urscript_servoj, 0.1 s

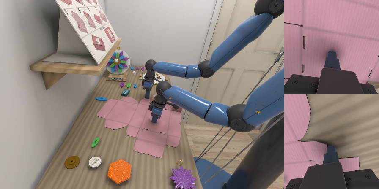R joints 6 22 68 4 -90 -2, 564 -253 18, 0 7 -100, -6 -100 -7, 0. L joints -29 14 79 3 -85 26, 485 -27 16, 10 -11 -99, -7 -99 10, 0. Torso joints 717. Base. Camera 466 617 576, 13 -84 -53, -98 -20 7
servoj([0.1066, 0.3837, 1.1823, 0.0678, -1.5705, -0.0419]) # right
rq_move(255) # right
servoj([-0.5148, 0.2440, 1.3748, 0.0497, -1.4791, 0.4521]) # left
rq_move(255) # left
set_torso([0.717])
set_base([0.000, 0.000, 0.0000])

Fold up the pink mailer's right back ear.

servoj([0.1626, 0.3966, 1.1737, 0.2159, -1.5960, -0.0942]) # right
rq_move(254) # right
servoj([-0.5137, 0.2424, 1.3383, 0.0529, -1.4441, 0.4499]) # left
set_torso([0.716])
set_base([0.000, 0.000, -0.0005])
